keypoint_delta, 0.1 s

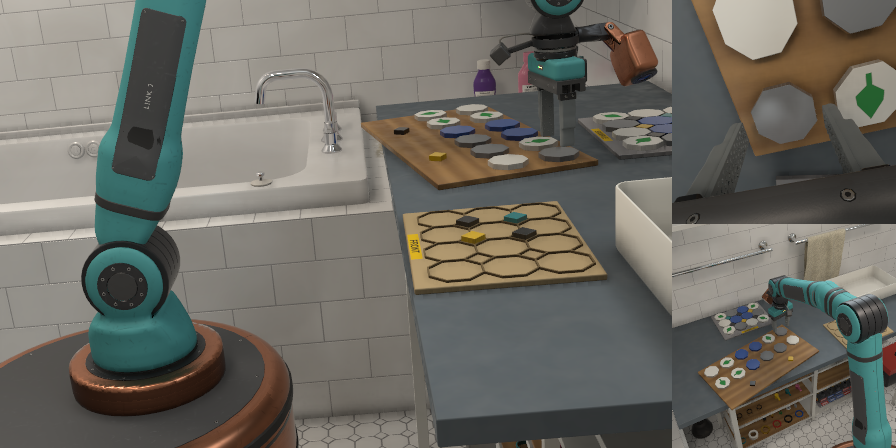R 313 367 1442, 0 100 0, -19 0 98, 65. Camera 415, -3 32 95, 100 9 0

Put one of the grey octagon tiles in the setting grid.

R503520501501499500499499500
